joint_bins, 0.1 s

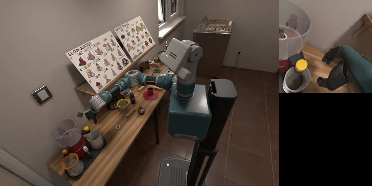R joints 82 20 -81 94 44 -97 98, 613 15 968, 7 9 -99, 88 -48 2, 44, tips 15 17 124, 24 76 125, 6 77 125, -10 40 66, -21 39 60. Torso joints 668. Base. Camera 82 503 1661, 26 -73 -63, -96 -25 -12

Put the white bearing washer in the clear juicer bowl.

122 140 123 141 124 136 124 125 128 128 128 128 128 128 128 128 128 128 128 128 128 128 128 128 128 128 128
